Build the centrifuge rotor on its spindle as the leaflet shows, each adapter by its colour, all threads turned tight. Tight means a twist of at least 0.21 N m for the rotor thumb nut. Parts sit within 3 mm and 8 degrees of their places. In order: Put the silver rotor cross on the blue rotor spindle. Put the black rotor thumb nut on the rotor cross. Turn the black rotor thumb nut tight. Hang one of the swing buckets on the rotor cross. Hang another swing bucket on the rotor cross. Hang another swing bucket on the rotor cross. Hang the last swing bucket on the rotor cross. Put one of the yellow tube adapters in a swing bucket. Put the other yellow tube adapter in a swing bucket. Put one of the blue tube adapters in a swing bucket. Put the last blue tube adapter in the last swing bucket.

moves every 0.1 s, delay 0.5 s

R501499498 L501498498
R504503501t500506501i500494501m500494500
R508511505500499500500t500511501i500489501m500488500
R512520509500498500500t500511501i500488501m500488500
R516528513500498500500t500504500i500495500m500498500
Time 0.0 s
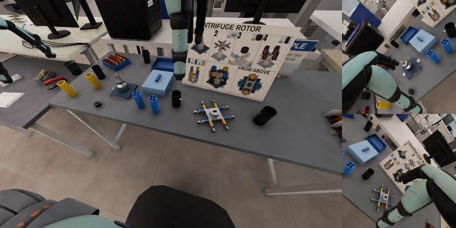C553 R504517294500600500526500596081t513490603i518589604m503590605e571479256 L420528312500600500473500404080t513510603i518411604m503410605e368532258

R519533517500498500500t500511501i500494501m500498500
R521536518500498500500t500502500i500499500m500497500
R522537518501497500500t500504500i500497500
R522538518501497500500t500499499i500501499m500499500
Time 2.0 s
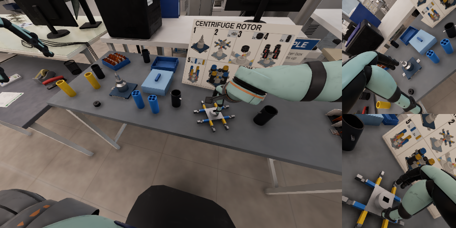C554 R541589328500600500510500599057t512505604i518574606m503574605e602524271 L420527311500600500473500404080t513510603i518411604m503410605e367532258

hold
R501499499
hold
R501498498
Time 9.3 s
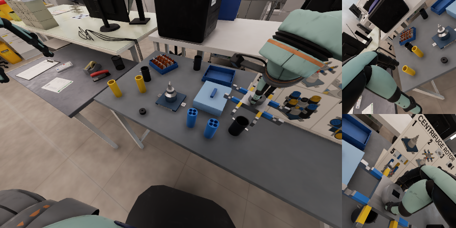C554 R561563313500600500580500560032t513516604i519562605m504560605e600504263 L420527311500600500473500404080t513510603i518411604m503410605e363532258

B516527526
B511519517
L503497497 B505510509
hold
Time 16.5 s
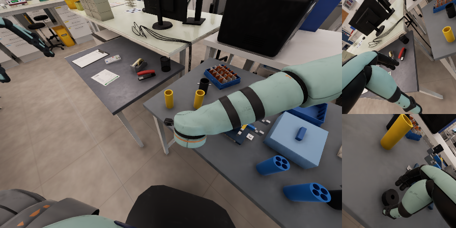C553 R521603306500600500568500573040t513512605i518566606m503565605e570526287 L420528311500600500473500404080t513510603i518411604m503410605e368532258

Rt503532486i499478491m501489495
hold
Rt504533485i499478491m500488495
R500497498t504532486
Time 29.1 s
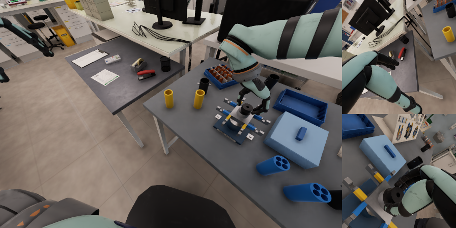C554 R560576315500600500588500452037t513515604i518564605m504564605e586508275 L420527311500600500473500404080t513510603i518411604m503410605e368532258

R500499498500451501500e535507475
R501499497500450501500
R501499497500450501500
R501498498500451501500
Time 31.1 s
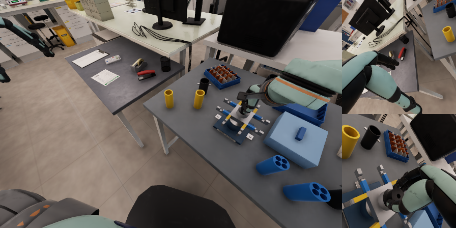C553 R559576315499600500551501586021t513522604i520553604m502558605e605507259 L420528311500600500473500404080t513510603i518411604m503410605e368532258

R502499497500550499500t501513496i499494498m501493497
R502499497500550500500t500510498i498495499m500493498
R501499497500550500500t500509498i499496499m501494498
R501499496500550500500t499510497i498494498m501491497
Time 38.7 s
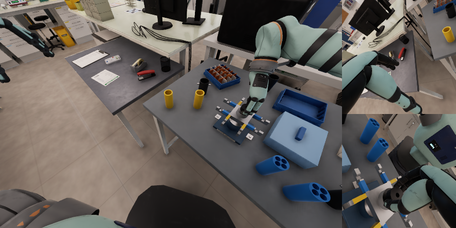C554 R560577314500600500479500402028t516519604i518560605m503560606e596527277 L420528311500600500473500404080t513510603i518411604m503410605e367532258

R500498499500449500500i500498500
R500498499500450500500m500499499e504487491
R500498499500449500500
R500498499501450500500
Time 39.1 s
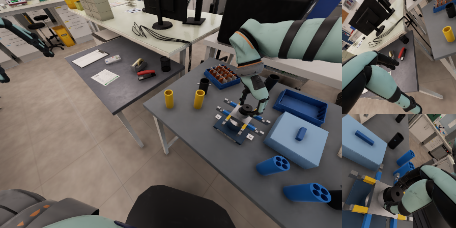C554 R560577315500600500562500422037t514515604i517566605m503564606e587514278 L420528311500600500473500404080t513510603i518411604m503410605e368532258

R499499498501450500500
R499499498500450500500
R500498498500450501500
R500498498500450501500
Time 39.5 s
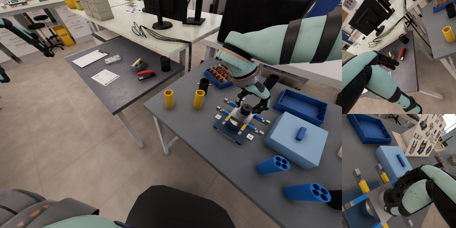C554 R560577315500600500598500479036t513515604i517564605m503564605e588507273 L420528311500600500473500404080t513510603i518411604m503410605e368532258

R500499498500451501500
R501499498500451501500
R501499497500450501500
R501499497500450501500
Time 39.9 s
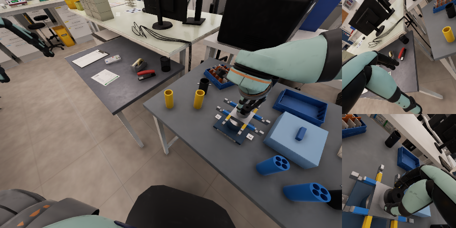C554 R559577315501600500584500555036t513515604i517564605m503563605e599505264 L420528311500600500473500404080t513510603i518411604m503410605e368532258

R502498498500458501500t500505500i500496500m500496500
R502498500500471502500
R502499500500487502500i500496500
R501499500500503501500t500504500i500496500m500496500
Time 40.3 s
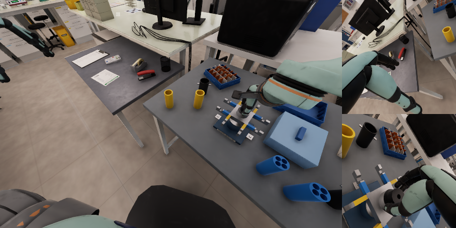C554 R558577315501600500512500599036t513515604i517564605m503563605e613510250 L420527311500600500473500404080t513510603i518411604m503410605e367532258

R500499500499520500500t500499500i500496500m500496500
R500499500499537500500t500506499m500499500
R500499501500548500500t502521494i500489497m500495498
R501499501501552500500t504533487i500482493m501490496
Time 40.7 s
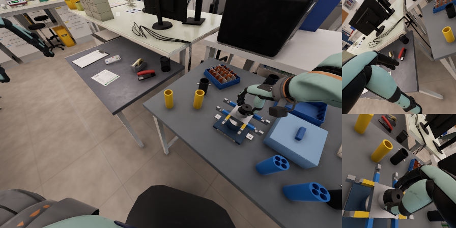C553 R558577314500600500467500594029t513518605i517561605m503560605e619514243 L420527311500600500473500404080t513510603i518411604m503410605e367532258

R501498500501552499500t504536484i499480492m501488495
R501498500500552499500t504536484i499479492m501486495
R502498500500551499500t502533485m500485495
R503498499500551499500t501531486i500481492
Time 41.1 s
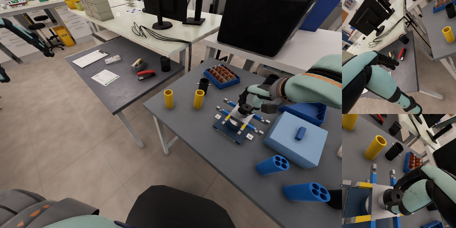C553 R558577315500600499505501600027t513519605i517557605m503559605e614511250 L420527311500600500473500404080t513510603i518411604m503410605e367532258

R503498498500551499500t500527489i499484494m500486495
R502498497500550499500t500523492i498488496m501490497
R502499497501550500500t499518494i498491497m501491497
R501499497501551500500t498514496i498493498m501493498
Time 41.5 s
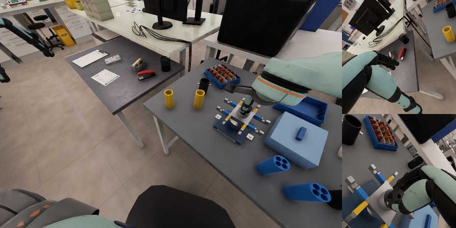C554 R559577315499600500574501567021t515524604i518555604m504559605e600506264 L420528311500600500473500404080t513510603i518411604m503410605e368532258

R501499496500550500500t498511497i499494498m501493498
R500499496499550500500t498510497i499494498m501492497
R500499496500550500500t498512497i499492498m501491497
R499499496500550500500t498515495i499490497m500490496
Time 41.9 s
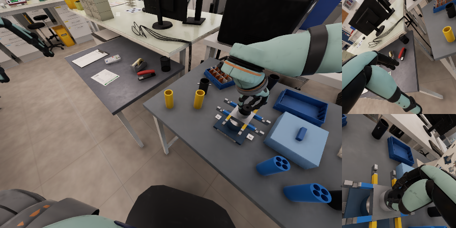C554 R559577315500600500599500485021t515523604i518555605m503559605e588507273 L420527311500600500473500404080t513510603i518411604m503410605e367532258

R499499496500550501500t498521493i499486496m500488496
R498499497500550501500t498523492i499485495m500487496e523533499
R497499497500550501500t498524491
R497499497500550501500
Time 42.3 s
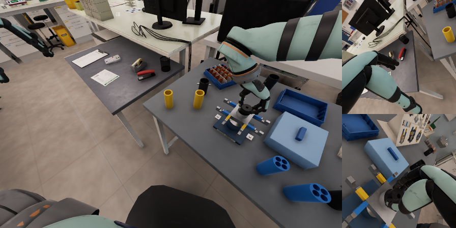C554 R560577315500600500567500426023t515523604i518556605m503560606e586514277 L420527311500600500473500404080t513510603i518411604m503410605e367532257

R497499498500543500500t497522492i498487495
R497499499500530500500t496520493i498489496m501489496
R497498500501517501500t496518494i498490497m501490496
R497498501501507501500t496516495i499492498m501491497
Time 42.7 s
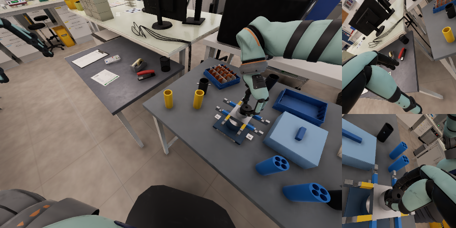C554 R560577314501600500496500400022t516523604i519555605m503559605e596527276 L420527311500600500473500404080t513510603i518411604m503410605e367532258

Rt495515496i499493498m501492497
Rt495514496i499493498
Rt495513496i499494498
R498499501501496501500t497507498i499497499m500496498
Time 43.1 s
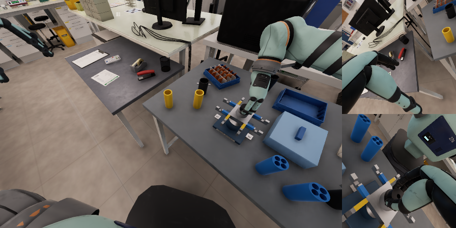C553 R560577314501600499443500418022t516522604i518555605m503558605e604537272 L420527311500600500473500404080t513510603i518411604m503410605e367532258

R498499501501491501500t500501500i501500500m499500500
R498499501502478500500t500499500i500501500m500501500
R498499502502461500500t499499500i500501500m500502500
R498499502501452500500t498498500i499502500m500502500
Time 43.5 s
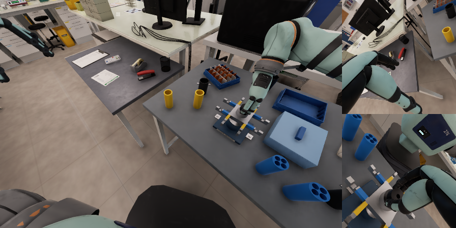C553 R560577314500600499441499419023t515522604i518555605m504559605e605537272 L420527311500600500473500404080t513510603i518411604m503410605e367532258

R500498501501449500500t498498500i500502500m500503500
R501498500501448500500t498494500i500504500m500504500
R502499500501448500500t497495500i500503500m500502500
R502499501500448500500t498497500i499503500m500501500
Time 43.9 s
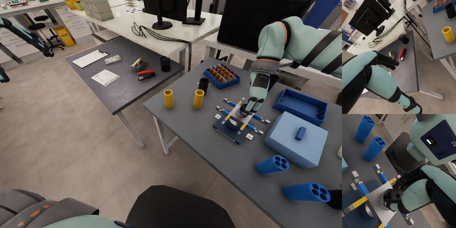C554 R560577314500600499470499405027t517520605i519558605m504560605e599530275 L420527311500600500473500404080t513510603i518411604m503410605e367532258

R501498500500448500500i499501500
R500498499500449500500t499500500e499485493
R500498499501449500500
R500499499501449500500
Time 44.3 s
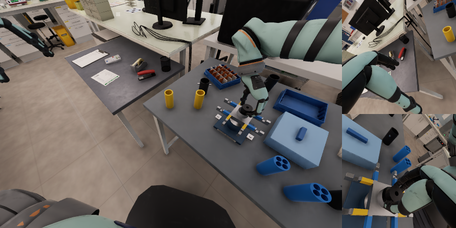C554 R560577315500600500554500416036t514515605i518563605m504564605e588516278 L420527311500600500473500404080t513510603i518411604m503410605e368532258

R500498499500449500500
R500498499500450500500
R499499498500450501500t500501500
R499499498500450501500
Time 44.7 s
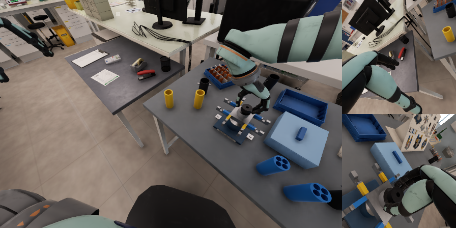C554 R559577315500600500595500469037t513514605i518564605m504564605e587508275 L420527311500600500473500404080t513510603i518411604m503410605e368532258

R500498498500451501500
R500498498500451501500
R501499498500450501500
R501499497500450501500
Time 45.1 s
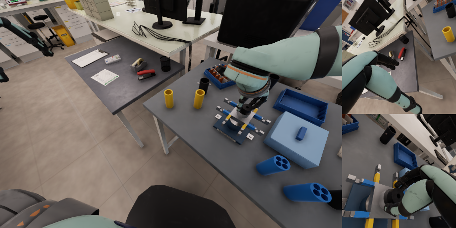C554 R559577315500600500589500546037t513514605i517564605m504564605e596504267 L420527311500600500473500404080t513510603i518411604m503410605e368532258

R502499497500450501500
R502499498500458502500t500505500i500495500m500495500
R502498500500471502500
R501498500500487501500t500505500i500495500m500495500
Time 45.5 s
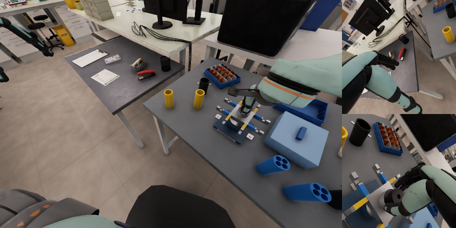C554 R558577315501600499531500595036t513515605i517564605m504564605e610508254 L420527311500600500473500404080t513510603i518411604m503410605e367532258

R501499500500503501500t499505500i500495500m500495500
R501499500500520501500t500509498i500495499m500497499
R500499500500537500500t501519495i500489497m500495498
R500499501500547500500t503526491i500486495m500492497
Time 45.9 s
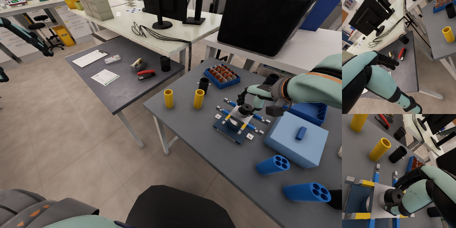C554 R558577314501600500469500595030t513518605i517561605m504560605e618513244 L420527311500600500473500404080t513510603i518411604m503410605e367532258

R500499501500551500500t503526490i499485494m500491496
R501499501500552500500t503528489i499484494m500490496
R501498501500552499500t504528489i499483494m500489496
R501498500500551499500m501490496
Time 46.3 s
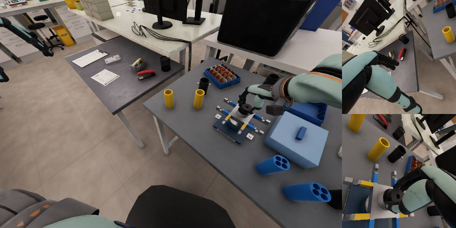C554 R558577314500600500496500600025t512520605i518557605m504559606e616512247 L420527311500600500473500404080t513510603i518411604m503410605e367532258

R502498500500551499500t504527490i499485495
R502498499500552499500t503524491i499486495m501491497
R501498499500552499500t503522492i499488496m500492497
R501498499500551499500t503521493i499488496
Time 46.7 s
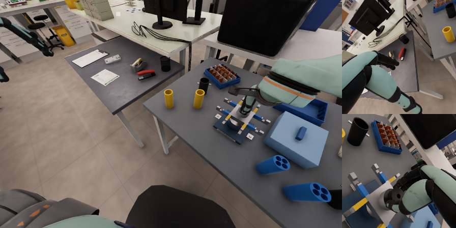C554 R559577315499600500574501567023t513522604i518556605m503558605e604507261 L420527311500600500473500404080t513510603i518411604m503410605e368532258

R501498498500551499500t503520493
R501498497500551500500
R501498497500551500500
R500499497500551500500
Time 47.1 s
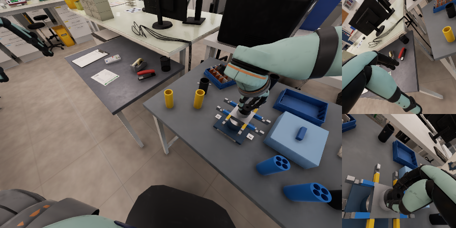C554 R559577315500600500600500495023t513522604i519557605m504559605e590507272 L420527311500600500473500404080t513510603i518411604m503410605e368532258

R500498497500551500500t502521493i499486496
R500498497500550500500t502522492i499484495
R499499497500550500500t501523492m500490497e524533497
R499499497500550501500
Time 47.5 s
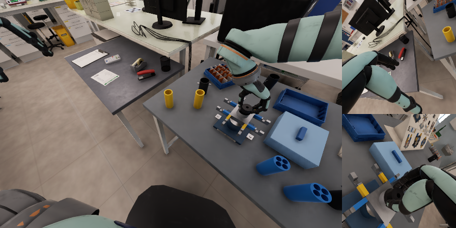C554 R560577315500600500574500433023t514522604i518557605m503559605e586512277 L420527311500600500473500404080t513510603i518411604m503410605e367532258

R499499498500551501500
R498498498500544501500t500522492m501491497
R498498498500530501500
R498498499500513500500t499512497i499492498m500496499
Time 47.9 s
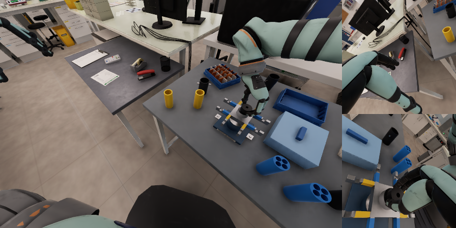C554 R560577314501600500496500400023t515522604i518558605m503559605e593523278 L420527311500600500473500404080t513510603i518411604m503410605e367532258

R498498500500498500500t500501500i500501500m499500500
R498498500501480500500t500499500m499501500
R499499500501462500500t500499500i500502500m500502500
R499499501500452500500t499499500i500502500m500503500
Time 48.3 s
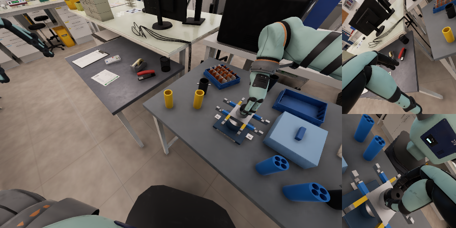C553 R559577314500600500446500416023t515522604i518557605m504558605e604537273 L420527311500600500473500404080t513510603i518411604m503410605e367532258

R500498501500449500500t499498500i500502500m500503500
R501498500501448500500t498495500i500504500m500504500
R501498499501448500500t498496500i500504500
R501498499500448499500t497497500i499504500m501501500
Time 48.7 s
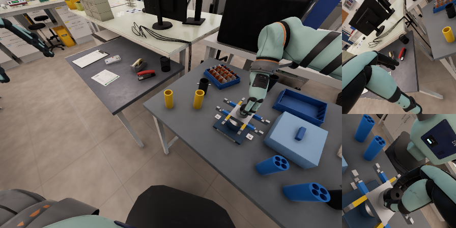C554 R560577314500600500479500402028t517519604i518560605m503560605e599531275 L420527311500600500473500404080t513510603i518411604m503410605e367532258

R501498500500448499500i500501500
R500498500500449500500i500498500e498484493
R499498499500450500500i500498500
R500498499501450500500
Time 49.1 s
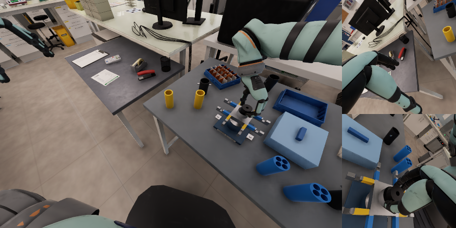C554 R560577315499600500554500416036t515516604i518565605m503564605e589517278 L420528311500600500473500404080t513510603i518411604m503410605e368532258

R500498499501450500500
R499498498500450500500
R499498498500450500500
R500499498500450501500e532504477
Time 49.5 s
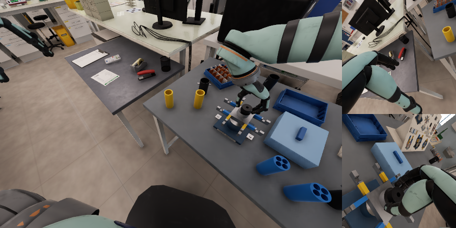C554 R559577315500600500595500470036t513515604i518564605m504564605e587508275 L420527311500600500473500404080t513510603i518411604m503410605e368532258

R500499498500450501500
R501499498500451501500
R501499497500451501500
R501498497500450501500
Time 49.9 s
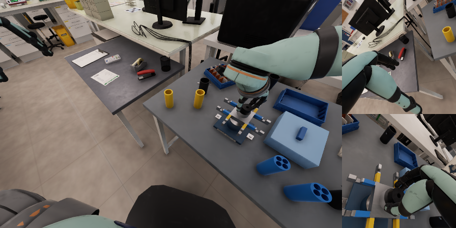C554 R558577315501600500584500555036t513515604i518564605m504564605e595504267 L420527311500600500473500404080t513510603i518411604m503410605e368532258

R501499498500450501500
R502499499500457502500t500505500i500495500m500495500
R502498499500471502500
R502498500500484501500i500495500m500495500
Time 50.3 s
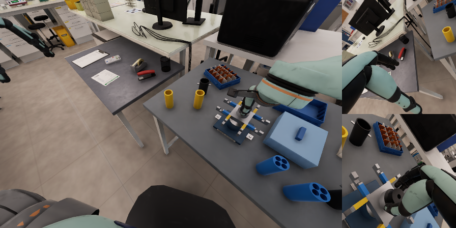C553 R558577315501600500522500598036t513515604i518564605m504564605e610509254 L420528311500600500473500404080t513510603i518411604m503410605e367532258

R501499500t500499500i500495500m500495500
Rt500507498i500496499m500498499
Rt501522494i500488497m500494498
Rt503534487i499482493m500490496
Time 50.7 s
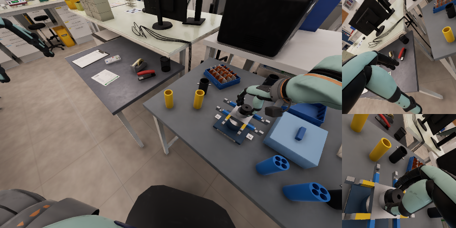C553 R558577314501600500469500595030t513518605i518561605m504560605e619514244 L420527311500600500473500404080t513510603i518411604m503410605e367532258

R501498499500503501500t503536484i499481492m500489495
R500498500500509501500t503536484i499480492m500487495
R500499501500522500500i499479492
R501499501500539499500t503532487i499481493
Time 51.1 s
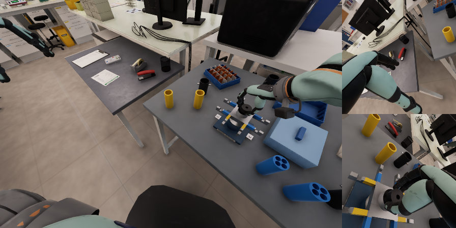C553 R558577314500600500464500593025t513519604i518556605m504558605e619515244 L420528311500600500473500404080t513510603i518411604m503410605e367532258

R501499501500550499500t502528489i499484494m501489496e476486530
R501499501500553500500t501524492i500486496m501491497
R501499500500554500500t500520494i500489497m501492498
R501499500500554499500t500518495i500490497m501493498
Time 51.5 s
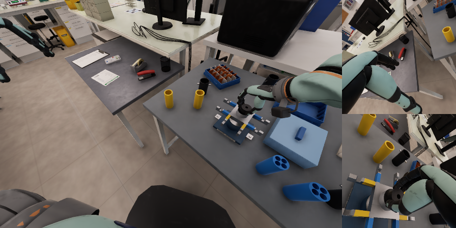C553 R558577315500600500480500598022t514521604i518555605m503558605e618514245 L420527311500600500473500404080t513510603i518411604m503410605e367532259

R501499500500554499500t500516495i500492497m500494498
R502499499500553499500t500514496i500492498
R502499498500553499500i499493498m500493498
R501499498500554499500t502518495i499490497m501491497
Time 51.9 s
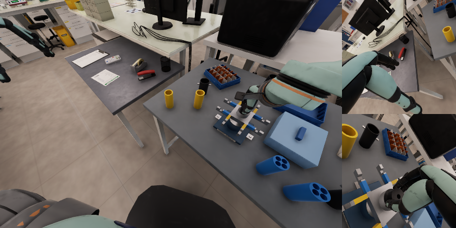C553 R558577315499600500555501584023t514521604i517556605m503558605e607508259 L420528311500600500473500404080t513510603i518411604m503410605e368532258

R501499498500553500500t503522493i499486496m501489497
R501499497500553500500t503524492i499484495m500488496
R500499496499554500500t503525491i499484494m500487495
R499499496499553500500
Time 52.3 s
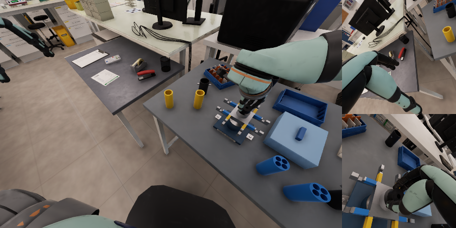C554 R559577316500600500599500517024t512521604i518556605m503559605e592507271 L420528311500600500473500404080t513510603i518411604m503410605e368532258

R498498496500545500500t502522492i499487495
R497498495500531501500t504520493i499488496
R496498495500518501500t506519494i498490497
Rt507519494i498492497m500487496
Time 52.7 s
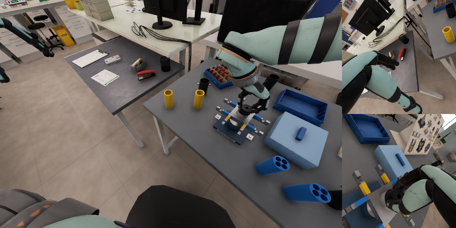C554 R560577315501600500579500439022t513523604i518555605m504560606e585511277 L420527311500600500473500404080t513510603i518411604m503410605e367532257

Rt507518495i498493498m500488496
Rt508517495
Rt508516496i498494498m499489497
R496498497500498501500t504508498i499497499m499494498
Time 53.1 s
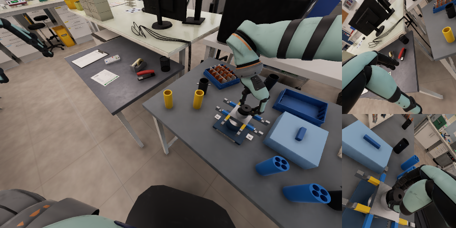C554 R560577315501600500541500409021t509522604i519553604m504560606e587517278 L420527311500600500473500404080t513510603i518411604m503410605e366532257

R496498497500492501500t499500500i500499500m500500501
R496498498500482501500t498499500i500501500m501501500e494497503
R496499498499470500500t498499500i500501500m501502500
R497499499500463500500t498499499i499501499m500502499
R498499499500461501500t499498499i499501499m500503499
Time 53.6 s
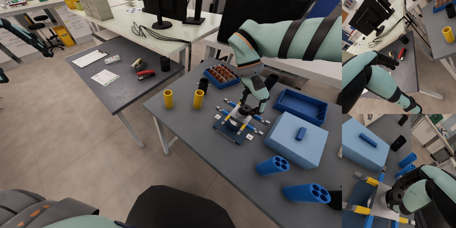C554 R560577315501600500541500409022t511522604i520554605m504560606e588517278 L420527311500600500473500404080t513510603i518411604m503410605e367532257

R499499500500460501500t501495500i499504500m500505500
R500499500500460501500i498504500m499504500
R500499499499465500500t503504501i498501501m499493500
R500498499500474500500t502505501i498501501m499488500
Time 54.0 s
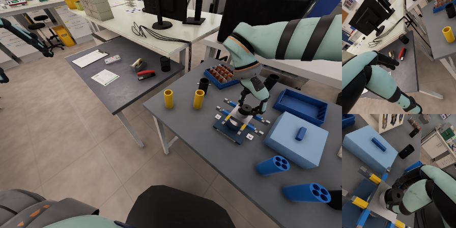C554 R560577315501600500569499427027t511520604i521557605m505562606e586513277 L420527311500600500473500404080t513510603i518411604m503410605e367532258

R500498499500484500500i499501500m500487499
R500498499500493500500t501505500m500500499
R500499499500503501500t501506498i500495499m500496498
R500499499500514501500t501519494i500486497m500492497
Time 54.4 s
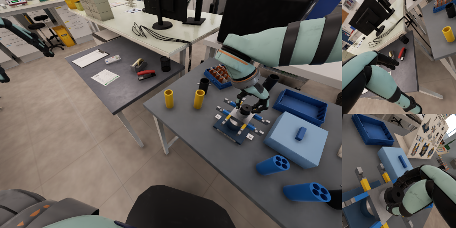C554 R559577315500600500599500484035t511516604i519563605m504565606e587507274 L420528311500600500473500404080t513510603i518411604m503410605e368532258

R501499499500520500500t503528489i500479495m501486496e496508507
R501498499500522500500t503528488i499481494m501485495
R501498498500522500500t504523491i499487496m500486495
R501498498500521500500t507526490i498486496m500485495
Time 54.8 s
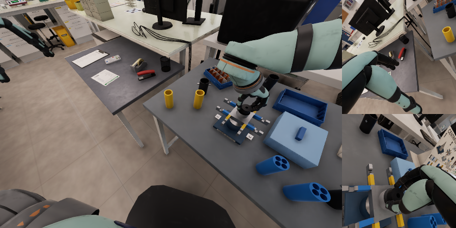C553 R559577316500600500600500498029t513521605i518563605m503560606e588506273 L420527311500600500473500404080t513510603i518411604m503410605e367532258

R501498497500521500500t509529488i498484495m500484495
R501498497501522500500t511531487i498483494m501484494
R500498496500522500500t512531486i498484494
R499498494500522500500t508530487m500483494
